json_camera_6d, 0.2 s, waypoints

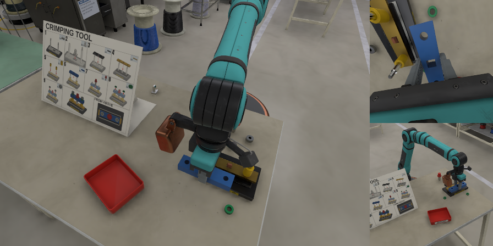R 53 121 521, -2 69 73, -43 65 -63, 35. Base. Camera 564, 3 -69 -73
{"arm": {"position": [0.053, 0.121, 0.521], "rotation": [0.903, 0.324, -0.283, -0.430, 0.650, -0.627], "gripper": 0.035}, "base": [0.000, 0.000, 0.000]}

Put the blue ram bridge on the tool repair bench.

{"arm": {"position": [0.032, 0.169, 0.553], "rotation": [0.902, 0.327, -0.281, -0.431, 0.646, -0.630], "gripper": 0.000}, "base": [0.000, 0.000, 0.000]}
